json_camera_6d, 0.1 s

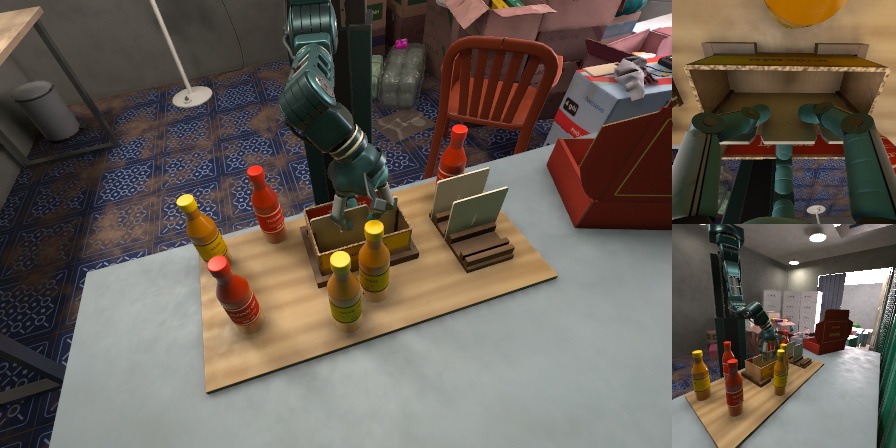R 41 -17 664, 5 63 77, -97 -13 18, 35, tips 0 -26 153, 22 13 152, -22 13 152. Base. Camera 1398, -8 -66 -75
{"arm": {"position": [0.041, -0.017, 0.664], "rotation": [-0.216, 0.762, -0.611, -0.975, -0.134, 0.178], "gripper": 0.035, "thumb": [0.000, -0.026, 0.153], "index": [0.022, 0.013, 0.152], "middle": [-0.022, 0.013, 0.152]}, "base": [0.000, 0.000, 0.000]}

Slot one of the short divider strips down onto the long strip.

{"arm": {"position": [0.040, -0.024, 0.656], "rotation": [-0.216, 0.762, -0.611, -0.975, -0.134, 0.178], "gripper": 0.033, "thumb": [0.000, -0.025, 0.153], "index": [0.022, 0.013, 0.153], "middle": [-0.022, 0.013, 0.152]}, "base": [0.000, 0.000, 0.000]}
